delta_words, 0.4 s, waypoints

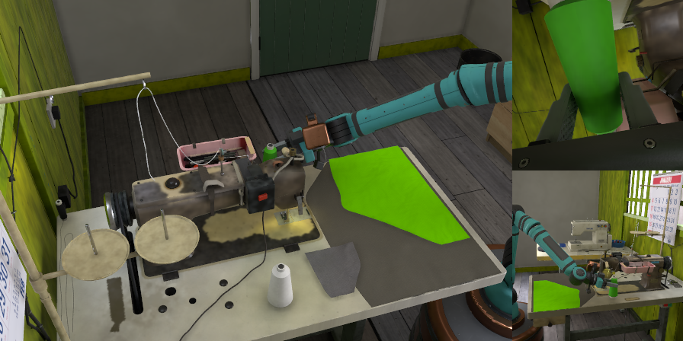R 28 974 1163, -94 26 -23, 24 0 -97, 42. Camera 1077, -1 66 75, 100 1 0

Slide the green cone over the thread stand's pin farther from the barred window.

R right 101 up 85 near 33 cw 3 tipright 2 close 6
